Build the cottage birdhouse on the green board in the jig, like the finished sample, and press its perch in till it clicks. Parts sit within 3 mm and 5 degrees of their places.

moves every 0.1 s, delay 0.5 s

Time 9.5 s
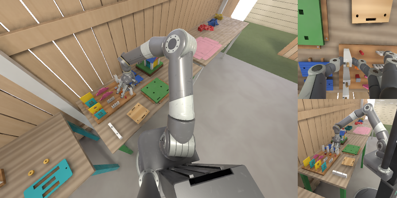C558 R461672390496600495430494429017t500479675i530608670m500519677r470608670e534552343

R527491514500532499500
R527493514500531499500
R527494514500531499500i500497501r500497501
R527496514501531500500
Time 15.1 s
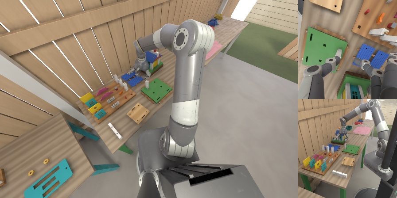C558 R484656408495600501405495530041t500467676i530622660m500531678r470621660e538543334

R463503495500468501500
R464506495500468501500
R468510496500472501500r500503497
R475515497500479501500
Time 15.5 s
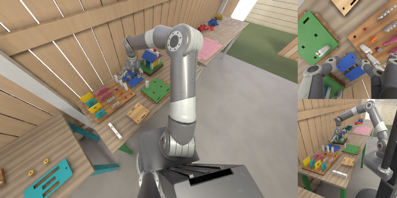C558 R467654406495600498402495480041t500467676i530622660m500531678r470620661e533548340

R485516498500487501500r500503497
R495513499500494501500r500503497
R500508500
R501505500
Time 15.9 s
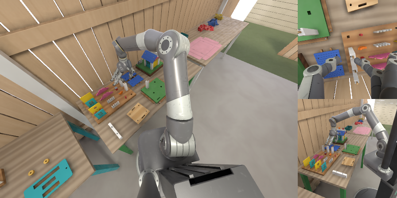C558 R452657403496600496422494437041t500467676i530622660m500531678r470619662e525555345

R500503500
Rr500506495
hold
hold
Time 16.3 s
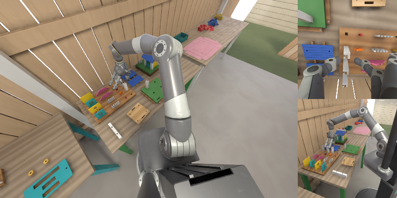C558 R448662403495600495431493428041t500467676i530622660m500531678r470616664e523559348

R500505500r500505496
R500512500t500504500i500503497m500496500r500507494
R500519500t500512500m500488500
R500522499t500512500m500488500
